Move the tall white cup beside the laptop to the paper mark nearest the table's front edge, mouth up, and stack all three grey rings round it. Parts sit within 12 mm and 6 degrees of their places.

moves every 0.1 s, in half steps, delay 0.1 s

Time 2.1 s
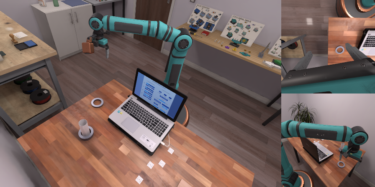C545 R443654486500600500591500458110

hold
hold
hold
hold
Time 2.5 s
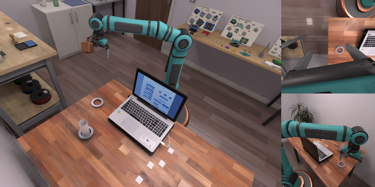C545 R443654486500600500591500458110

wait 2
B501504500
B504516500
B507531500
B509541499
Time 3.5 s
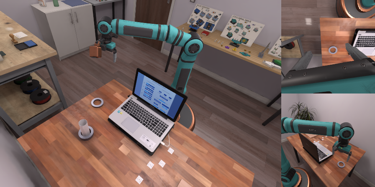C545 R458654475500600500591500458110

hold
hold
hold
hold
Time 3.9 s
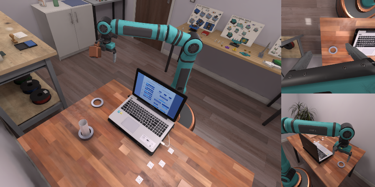C545 R457654476500600500591500458110

hold
R505498491498502501500
R505500478498504501500
R508500452495510503500
R510502429494518505500
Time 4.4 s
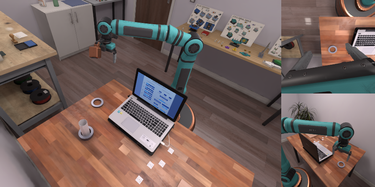C545 R457654473500600500590500456110

R514504402488526508500
R517506385485534510500
R516506378482538513500
R514506383482540513500
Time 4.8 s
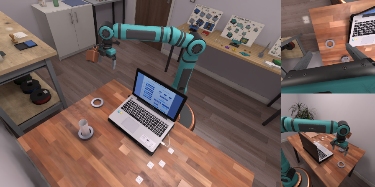C545 R459656457495600494582500443110

R512504389482540515500
R511504395482540516500
R511504400483540517500
R509504403484542518500
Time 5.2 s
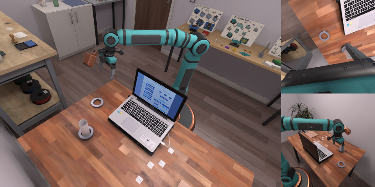C545 R461657437484598487566500425110

R507504408486542520500
R508504410488542521500
R506506412489540522500
R506506412491540520500
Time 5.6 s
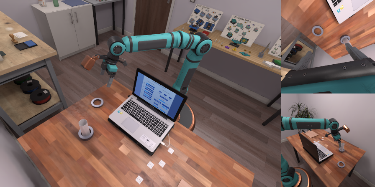C545 R462658421470594486545501411110

R505506414492540521500
R505506414493540521500
R506508417494540522500
R506512416495540522500
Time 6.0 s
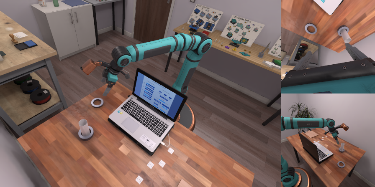C545 R462660406456589491522501402110

R503514417497540522500
R502516413498540522500
R500518412499540522500
R500522411500542522500
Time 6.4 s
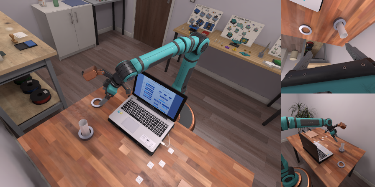C545 R462663392444583502497501400110

R497530409503542523500
R494540407505542522500
R489556408506540520500
R482568411507538520500
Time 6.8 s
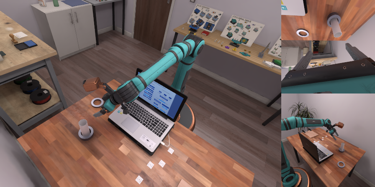C545 R461669376436574519472500404110

R472580424506532516500
R467584442506526511500
R468578463
R471566480501506504500
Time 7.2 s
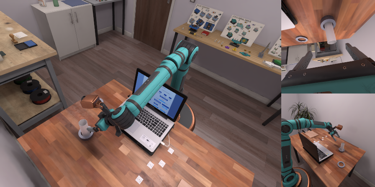C545 R456683363434568533455500411110

R480546493
R486530502
R495514503500500500500
R499506502
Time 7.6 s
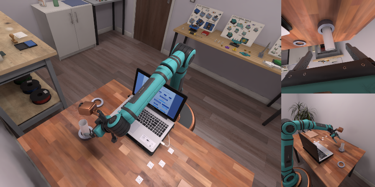C545 R453691361434567534454500411110

hold
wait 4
R504494501
hold
hold
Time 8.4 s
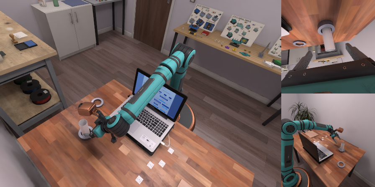C545 R452691362434567534454500411110

R502496501
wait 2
R495504505
R487512507
R472528513
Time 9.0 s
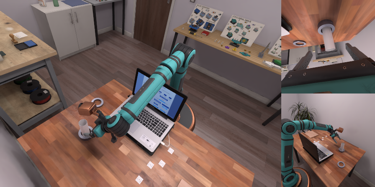C545 R452692362434567534454500411110

R459540519
R451550525
R446552530500500500490
R447552528
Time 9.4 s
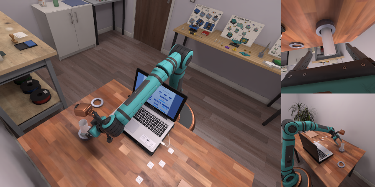C545 R445699365434567535454500411110

R453546527500500500481
R462538522
R472530518501500502488
R479520514
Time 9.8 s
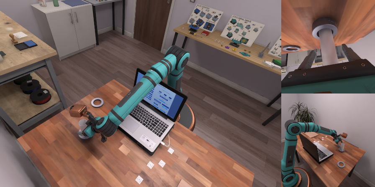C545 R437707369435567535453500411078

R487512507
hold
hold
R500498502
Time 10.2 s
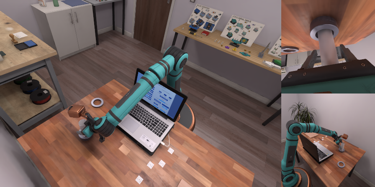C545 R434710370434567535454500411076

R500498502500500500465
hold
R502496501
hold
hold
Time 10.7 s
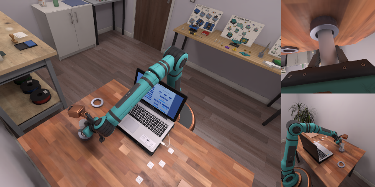C545 R434710371434567535454500411047

hold
R502494500500500500493
R502488500500500500504
R502474500
R502458501
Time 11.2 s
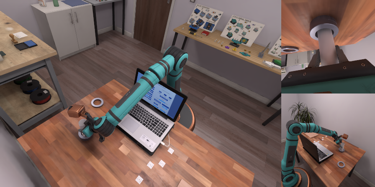C545 R434709370434567535454500411046

R502444501
R502432501
R502436501
R502448501
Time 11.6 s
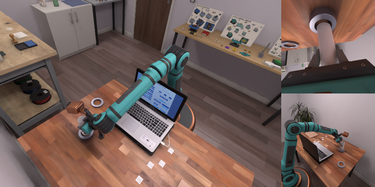C545 R434700371434567535454500411046

R502466501
hold
hold
hold
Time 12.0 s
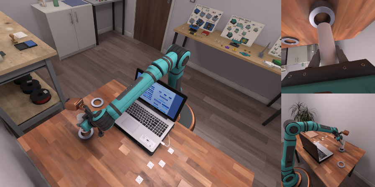C545 R434695371434567535454500411046

hold
R510490497
R521484493498498501500
R543478481
R565474473
R591474459500500500500
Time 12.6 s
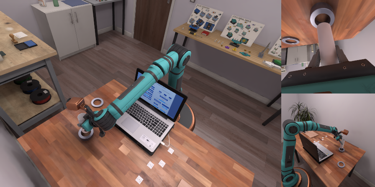C545 R437693369434567534454500411046

R610472452
R623474447
R627476446
R629478445
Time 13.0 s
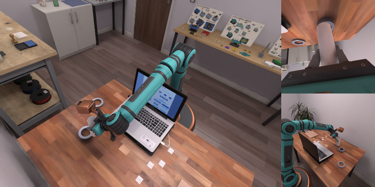C545 R454689362433566534454500411046

R629478445
R629480447
R629484447
R629484447
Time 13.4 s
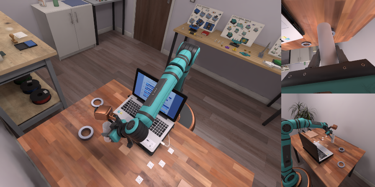C545 R475686352433566534454500411046

R631486447
R632488449
R632490451
R631492453
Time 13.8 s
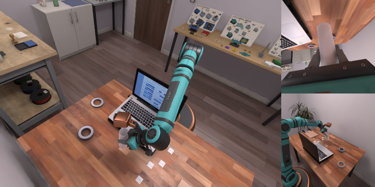C545 R498683343433566534454499411046

R631494455
R634500457
R634504459
R635512465
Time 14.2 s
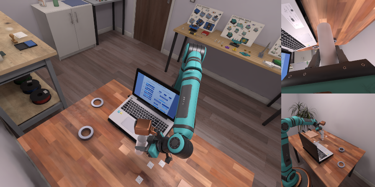C545 R520682335433566534454499411046

R633520473
R630532484
R625544496
R613554509
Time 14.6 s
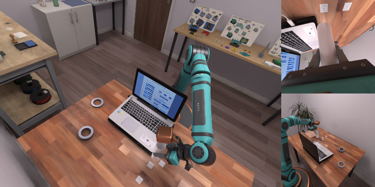C545 R543686330433566534454499411046

R599560519
R578556526
R559550531
R540536527
